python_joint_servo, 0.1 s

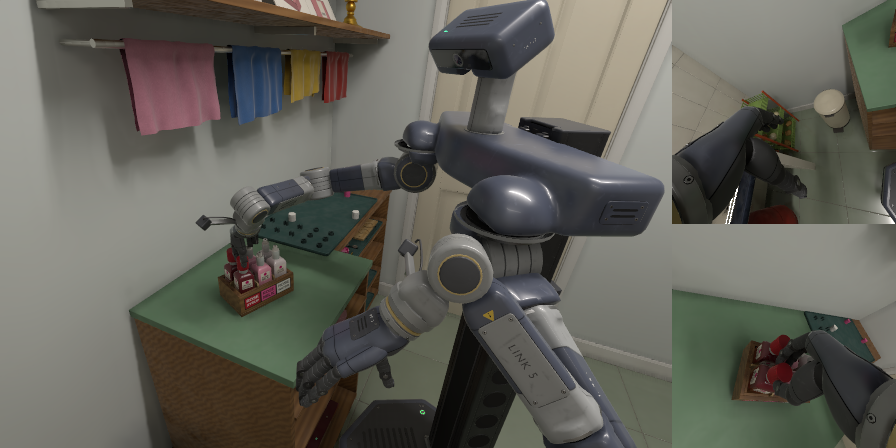R joints 22 73 -81 81 38 -115 115, 545 -176 162, 0 0 -100, 37 -93 0, 24, tips 13 28 124, 25 65 125, 6 68 125, -10 43 56, -22 42 50. L joints 101 62 -55 144 78 -101 27, 294 295 264, 0 0 -100, -100 0 0, 96, tips 15 12 123, 21 -106 124, 4 -106 125, -13 -107 122, -28 -104 102. Torso joints 583. Base. Camera 342 619 678, -6 -89 -45, -100 5 4
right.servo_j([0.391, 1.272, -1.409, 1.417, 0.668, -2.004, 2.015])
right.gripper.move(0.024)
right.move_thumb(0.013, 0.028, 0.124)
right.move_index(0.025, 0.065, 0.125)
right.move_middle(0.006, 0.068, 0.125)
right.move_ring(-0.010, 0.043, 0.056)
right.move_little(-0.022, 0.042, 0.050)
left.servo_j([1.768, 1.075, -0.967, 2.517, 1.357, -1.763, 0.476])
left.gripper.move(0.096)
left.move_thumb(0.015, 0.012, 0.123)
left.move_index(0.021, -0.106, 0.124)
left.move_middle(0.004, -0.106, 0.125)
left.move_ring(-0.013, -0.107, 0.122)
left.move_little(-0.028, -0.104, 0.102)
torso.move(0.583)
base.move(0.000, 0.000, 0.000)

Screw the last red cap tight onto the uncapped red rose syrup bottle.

right.servo_j([0.330, 1.390, -1.526, 1.284, 0.907, -2.012, 2.278])
right.gripper.move(0.009)
right.move_thumb(0.017, 0.047, 0.119)
right.move_index(0.023, 0.058, 0.123)
right.move_middle(0.005, 0.058, 0.122)
right.move_ring(-0.010, 0.044, 0.055)
left.servo_j([1.768, 1.075, -0.964, 2.518, 1.360, -1.765, 0.477])
